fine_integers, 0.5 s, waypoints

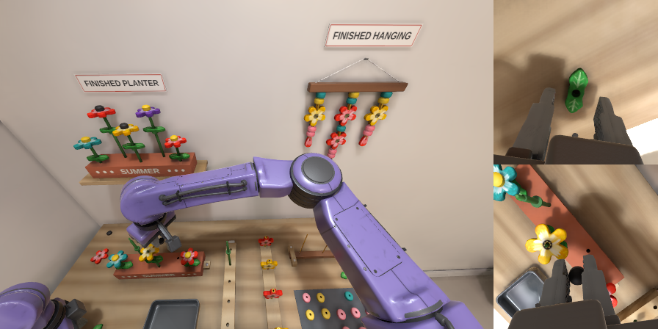R 434 172 189, 17 20 -96, 75 -66 0, 17. L 302 378 41, 0 0 -100, -77 -64 0, 42. Base. Camera 135 -19 643, 78 -18 -60, -22 -97 0
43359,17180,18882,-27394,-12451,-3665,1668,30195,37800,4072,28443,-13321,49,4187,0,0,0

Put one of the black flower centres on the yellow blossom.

43272,22426,17850,-27323,-12428,-3808,0,30189,37796,4078,28439,-13321,60,4187,1,-1,-2
